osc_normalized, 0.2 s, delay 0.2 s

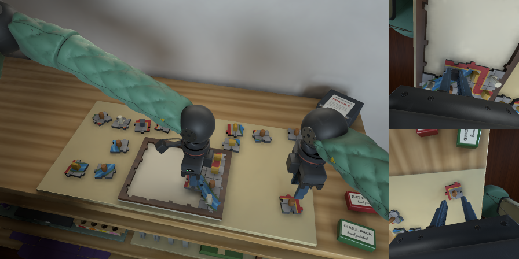R 573 -456 97, 0 0 -100, -98 -21 0, 34. L 563 -191 47, 0 0 -100, 100 6 0, 15. Camera 77 -316 733, 69 18 -70, 27 -96 2

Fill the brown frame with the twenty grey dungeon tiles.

[0.000, 0.000, 0.000, 0.000, 0.000, 0.000, 0.39, 0.000, 0.001, -0.024, 0.000, 0.000, 0.000, 1.00]
